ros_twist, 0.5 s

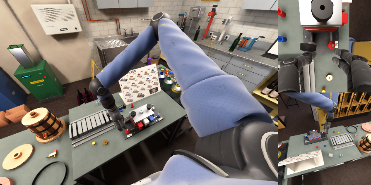R 544 -128 106, -9 -17 -98, -99 9 8, 50, tips 0 -38 177, 15 36 178, -15 35 178. Base. Camera 130 -46 776, 64 -36 -67, -49 -87 0

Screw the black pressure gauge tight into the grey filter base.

twist: {linear: {x: 0.027, y: -0.010, z: 0.065}, angular: {x: 0.03, y: 0.04, z: 0.21}}
gripper: {position: 0.037}
thumb: {thumb_x: 0.000, thumb_y: 0.009, thumb_z: 0.000}
index: {index_x: 0.000, index_y: -0.014, index_z: 0.000}
middle: {middle_x: 0.000, middle_y: -0.011, middle_z: 0.000}
cmd_vel: {linear: {x: 0.000, y: 0.000}, angular: {z: 0.000}}
